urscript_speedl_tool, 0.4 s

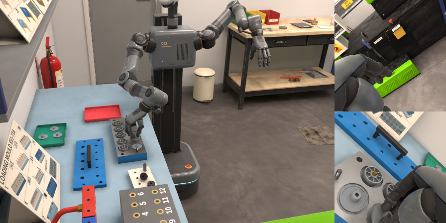R -152 855 1393, 1 100 2, -95 1 -31, 7, tips 16 33 124, 24 56 125, 6 58 124, -14 43 57. L 509 598 1778, 0 100 1, -27 -1 96, 96, tips 17 13 122, 29 -106 123, 6 -107 125, -18 -107 121. Base. Camera 928, 0 46 89, 100 -1 0

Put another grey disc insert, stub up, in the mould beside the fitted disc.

speedl(in_tool([-0.003, 0.005, 0.019, 0.00, 0.00, 0.00]), a=5) # right
rq_move(255) # right
set_thumb([0.000, 0.000, 0.000]) # right
set_index([0.000, 0.000, 0.000]) # right
set_middle([0.000, 0.000, 0.000]) # right
set_ring([0.000, 0.000, 0.000]) # right
speedl(in_tool([0.000, 0.000, 0.000, 0.00, 0.00, 0.00]), a=5) # left
rq_move(0) # left
set_thumb([0.000, 0.000, 0.000]) # left
set_index([0.000, 0.000, 0.000]) # left
set_middle([0.000, 0.000, 0.000]) # left
set_ring([0.000, 0.000, 0.000]) # left
set_base([0.000, 0.000, 0.000])
